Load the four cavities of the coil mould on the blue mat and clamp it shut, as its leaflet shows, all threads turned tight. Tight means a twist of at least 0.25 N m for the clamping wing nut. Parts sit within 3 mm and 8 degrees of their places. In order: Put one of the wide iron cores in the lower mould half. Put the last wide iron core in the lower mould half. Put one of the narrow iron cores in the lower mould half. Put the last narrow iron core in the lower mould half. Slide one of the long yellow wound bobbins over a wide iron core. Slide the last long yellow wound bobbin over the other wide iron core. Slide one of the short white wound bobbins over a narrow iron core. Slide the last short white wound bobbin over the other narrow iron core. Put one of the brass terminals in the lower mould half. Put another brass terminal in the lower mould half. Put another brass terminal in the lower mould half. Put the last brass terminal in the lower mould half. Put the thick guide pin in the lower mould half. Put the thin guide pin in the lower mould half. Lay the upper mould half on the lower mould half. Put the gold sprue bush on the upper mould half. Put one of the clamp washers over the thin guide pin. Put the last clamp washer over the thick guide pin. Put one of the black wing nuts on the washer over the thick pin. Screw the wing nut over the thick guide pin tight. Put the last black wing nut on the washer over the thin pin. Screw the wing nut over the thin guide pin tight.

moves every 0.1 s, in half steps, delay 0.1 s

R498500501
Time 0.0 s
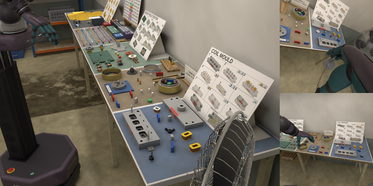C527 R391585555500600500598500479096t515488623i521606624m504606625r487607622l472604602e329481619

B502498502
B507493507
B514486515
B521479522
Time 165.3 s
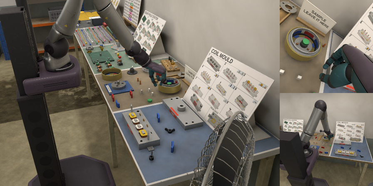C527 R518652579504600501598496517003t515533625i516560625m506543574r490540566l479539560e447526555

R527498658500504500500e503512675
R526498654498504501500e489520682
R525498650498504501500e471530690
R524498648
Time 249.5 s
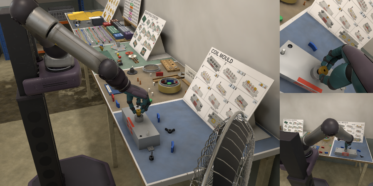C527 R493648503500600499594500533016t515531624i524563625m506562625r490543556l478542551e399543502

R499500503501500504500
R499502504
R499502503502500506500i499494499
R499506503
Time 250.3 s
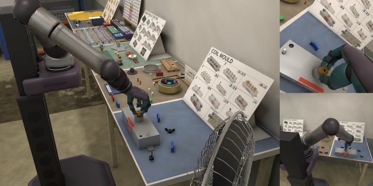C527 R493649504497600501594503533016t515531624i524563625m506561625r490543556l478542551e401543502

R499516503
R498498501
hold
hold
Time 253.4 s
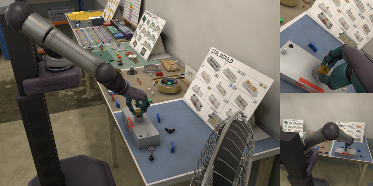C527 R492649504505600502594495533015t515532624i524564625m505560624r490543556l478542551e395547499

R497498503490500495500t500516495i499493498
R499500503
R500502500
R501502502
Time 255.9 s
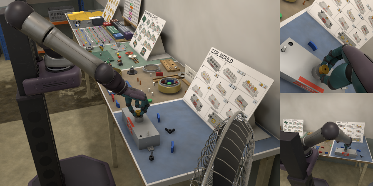C527 R492650504507600497594494533015t514532624i524564625m505560624r490543556l478542551e395546499

R500498500497500492500e490504497
R502498499497500492500e496500499
R501500502
R501502502
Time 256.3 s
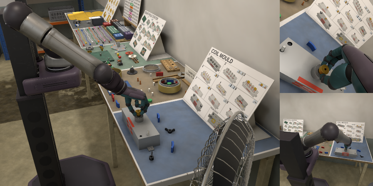C527 R493650503511599495594491533015t514532624i524564625m505560624r490543556l478542551e393546499

hold
R499502504
R499502503
R497502503
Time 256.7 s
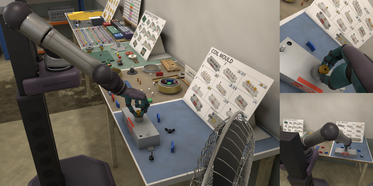C527 R493650503512599495594490533015t514532624i524564625m505560624r490543556l478542551e394546499

Rt503515495i499492498
R497500499
R500502500
R500506500
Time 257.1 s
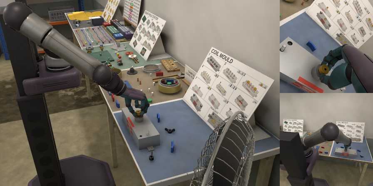C527 R493651503512599495594490533015t515532624i524564625m505560624r490543556l478542551e393547499

R499508503
R499508503
hold
R499498503
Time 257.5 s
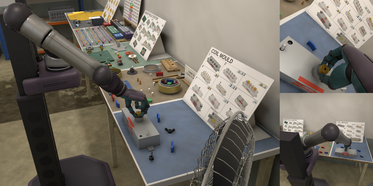C527 R493652503512599495594490533015t515532624i524565626m505560624r490543556l478542551e394547498

hold
hold
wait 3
Rt501510497i499494498m500495498
Rt500503499i500498499m500499499
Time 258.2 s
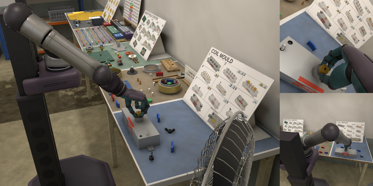C527 R493652503512599495594490533015t515532624i524565626m505560624r490543556l478542551e394547498

Rt500499500i500501500m500501500
Rt500497500i500504500m500503500
Rt500495500i500505500m500506500
Rt500491500i500507500m500510501r500498503l500499501
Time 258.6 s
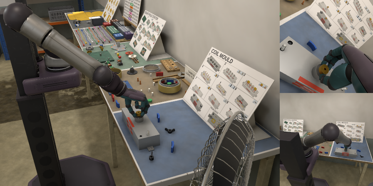C527 R493652503512599495594490533020t515530624i524567625m505562624r490543556l478542551e394547498

Ri500503500m501508501r500498506l501498505
Rt500496501r500499504l500498504
Rr500500503l501499506
R501494502r500500502l500499504
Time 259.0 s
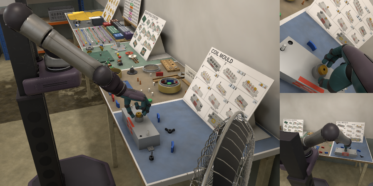C527 R493652503512599495594490533034t515522624i524572625m506571625r490541561l478540555e394547498

R501488502l501499504
R501478502r500500502l500500502
R499472503r500500502e498476518
R499478503r500500502e499480515
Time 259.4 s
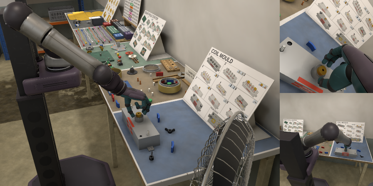C527 R493650503512599495594490533034t515522625i524572625m506571625r490541563l479539559e393546499

Rr500500502e501486510
hold
hold
hold
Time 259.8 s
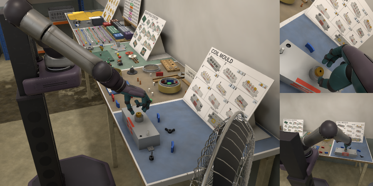C527 R493647503512599495594490533034t515522625i524572625m506571625r490541566l478539560e394544501

hold
hold
R499500503
R499500504
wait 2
R499500503
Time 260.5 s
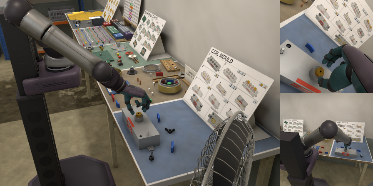C527 R493648504512599495594490533034t515522625i524572625m506571625r490541566l478539560e394544501

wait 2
Rt500499500i499501501m500499500
Rt500492501i498510502m499492496
Rt500480501i496522501m499476477
Rt500472499i495528498m499475462
Rt500474497i494523496m502485461
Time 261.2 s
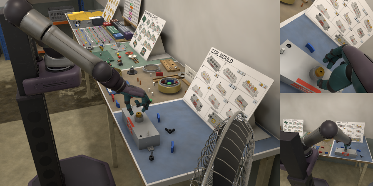C527 R493648504512599495594490533046t515509626i521588627m503553610r490541566l478539560e394544501

Ri495513497m502495476
Rm500498490
Rm500499494
hold
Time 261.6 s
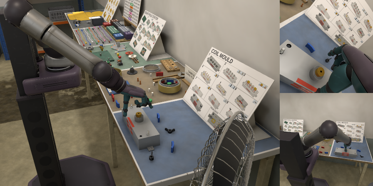C527 R493648504512599495594490533071t515489623i516606624m506543579r490541566l478539560e394544501

hold
R499490503t501515501i500488502
R501482508t501516500
R507478527500498500500t500514497i499487500
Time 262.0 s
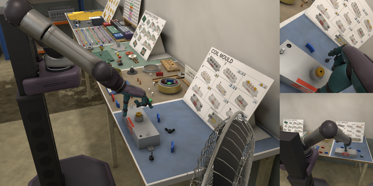C527 R493647504512599495594490533060t515496624i515599625m506543575r490541566l478539560e393543501

R515482550500496500500t500510491i500489491
R528490586500492500500t501512484i500488487
R538494616499490503500t501510486i501489484
R545498641499488504500t501511491i501490490
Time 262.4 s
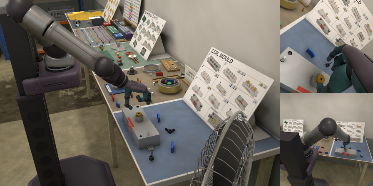C527 R495645510512599495593490535037t516511615i515583618m506543575r490541566l478539560e396540503

R549498652499486504500t500510497i501490495
R551500658499486503500t499501499i500500498m500500499
R551500660499486503500t500504499i501497499m500500497r500500498l500500498
R551498660499486503500t500501500i500497500m500500499r500499500l501500500
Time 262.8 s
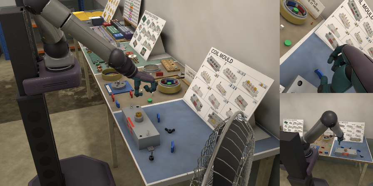C527 R504645537510599496590493543022t516521607i516574607m506543574r490541566l478539560e416533513

R551498660501486504500m500500501r500500501
R551498660501484504500t500499500i500500501l500500501
R551498660501484502500t501503499i501497499m500500499r500500499l500500499
R549498661501486502500t500502500i500499500m500501500r499500500l500499500
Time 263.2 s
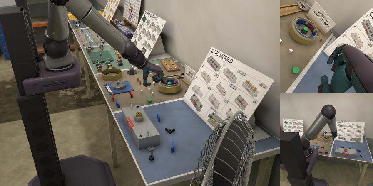C527 R513645563508600497586495550019t516523606i517570608m506543574r490540566l479539560e433530527

R549498661501486502500t500502499i500496499m500500499r500500499l500500499
R549496661501486502500t500499500i500500501m500500501r500500501l500500501
R551498660501486502500t500499500
R551498660501486502500
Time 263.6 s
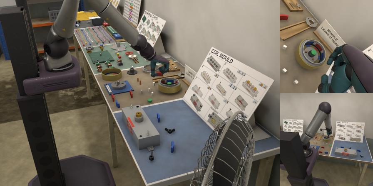C527 R521645585507600498583496556015t517525606i517567607m506543574r490540565l479539559e444529541

R549498661501486504500
R549496661499484504500
R549498659501484504500
R551498658501486502500e540536626
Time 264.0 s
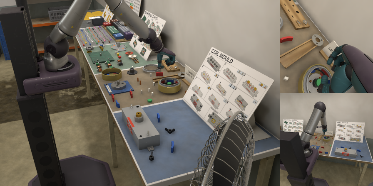C527 R531645615504600498577498563017t517524606i517568608m506543574r490540566l479539560e456532566

R551498658501486502500
R551496660501486502500
R549496659501486502500
R549498652501486502500
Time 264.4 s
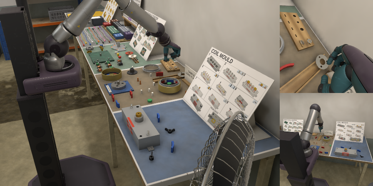C527 R540645641502600499572499569017t517524606i517568608m506543574r490540566l479539560e462540586

R545500643503488501500
R538502620503490501500
R528506592503492501500
R517516555
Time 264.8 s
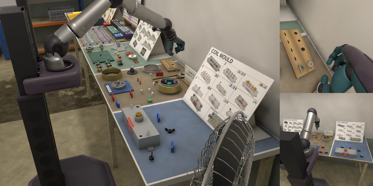C527 R548645664500600499567500574017t517524606i517568608m506543574r490540566l479539560e467552600

R509530526
R503550508
R501564502
R497568499
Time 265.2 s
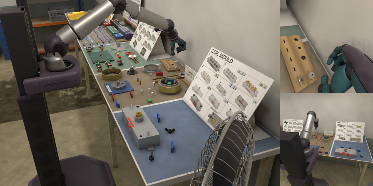C527 R550651669500600500566500575017t517524606i517568608m506543574r490540566l479539560e469559602

R499564498
R499548496
R499534496
hold
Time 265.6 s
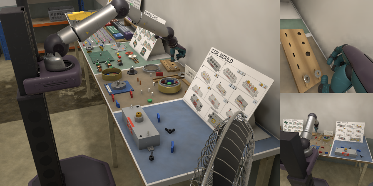C527 R550661669500600500566500575017t517524606i517568608m506543574r490540566l479539560e471564603

hold
R499500498
hold
hold
hold
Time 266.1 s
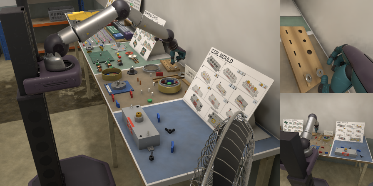C527 R550662669500600500566500575017t517524606i517568608m506543574r490540566l479539560e472564603

hold
hold
R498496494
hold
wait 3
